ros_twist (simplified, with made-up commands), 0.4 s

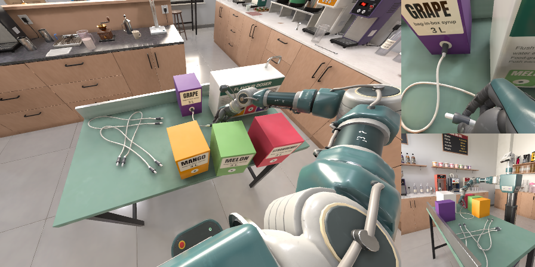R 518 -284 82, -17 66 -73, 84 -30 -46, 2, tips 15 35 124, 16 58 125, 7 45 63, -10 43 56, -22 42 51. Base. Camera 121 -35 611, 56 -24 -80, -40 -92 0

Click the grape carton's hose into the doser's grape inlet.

twist: {linear: {x: -0.010, y: -0.208, z: -0.001}, angular: {x: 0.08, y: 0.16, z: -0.69}}
gripper: {position: 0.000}
thumb: {thumb_x: 0.000, thumb_y: 0.000, thumb_z: 0.000}
index: {index_x: 0.000, index_y: 0.000, index_z: 0.000}
middle: {middle_x: 0.000, middle_y: 0.000, middle_z: 0.000}
ring: {ring_x: 0.000, ring_y: 0.000, ring_z: 0.000}
little: {little_x: 0.000, little_y: 0.000, little_z: 0.000}
cmd_vel: {linear: {x: 0.000, y: 0.000}, angular: {z: 0.000}}
